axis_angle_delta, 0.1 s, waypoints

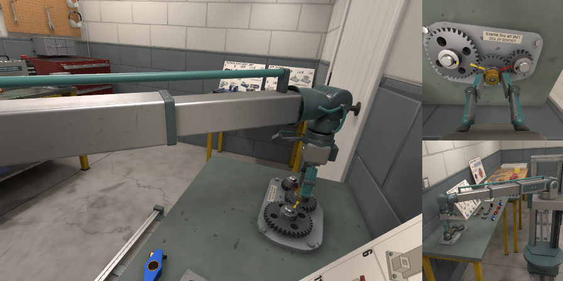R 621 -728 73, 0 0 -100, 100 7 0, 38. Base. Camera 71 -628 399, 88 27 -39, 32 -94 7

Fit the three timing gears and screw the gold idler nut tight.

position: 0.0 0.0 0.0; rotation: 0.01 0.00 1.00 2.9; gripper: 1.4
base: 0.0 0.0 0.0
